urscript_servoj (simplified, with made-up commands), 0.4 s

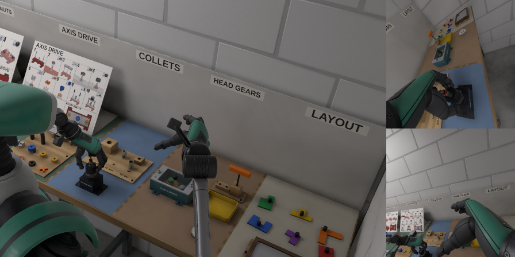R joints 54 57 -33 124 -93 46 -123, 431 -43 483, -4 85 -52, 94 21 27, 96, tips 15 -12 123, 21 106 124, 4 106 125, -13 107 122, -28 104 102. L joints 44 88 -71 107 98 -31 -30, 404 363 93, -1 2 -100, -79 61 2, 43, tips 15 -18 125, 23 -75 126, 6 -76 125, -10 -41 64, -22 -39 58. Torso joints 392. Base. Camera -178 -760 1148, 57 60 -57, 77 -63 10
right: servoj([0.9506, 0.9898, -0.5700, 2.1661, -1.6218, 0.8077, -2.1477])
right: rq_move(0)
right: set_thumb([0.015, -0.012, 0.123])
right: set_index([0.021, 0.106, 0.124])
right: set_middle([0.004, 0.106, 0.125])
right: set_ring([-0.013, 0.107, 0.122])
right: set_little([-0.028, 0.104, 0.102])
left: servoj([0.7676, 1.5374, -1.2320, 1.8645, 1.7183, -0.5369, -0.5224])
left: rq_move(141)
left: set_thumb([0.015, -0.018, 0.125])
left: set_index([0.023, -0.075, 0.126])
left: set_middle([0.006, -0.076, 0.125])
left: set_ring([-0.010, -0.041, 0.064])
left: set_little([-0.022, -0.039, 0.058])
set_torso([0.392])
set_base([0.000, 0.000, 0.0000])

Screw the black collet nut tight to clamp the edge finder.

left: servoj([0.7345, 1.5762, -1.2481, 2.0384, 0.8920, -0.5270, 0.6420])
left: set_ring([-0.010, -0.040, 0.066])
left: set_little([-0.021, -0.039, 0.060])
set_base([0.000, 0.000, 0.0001])
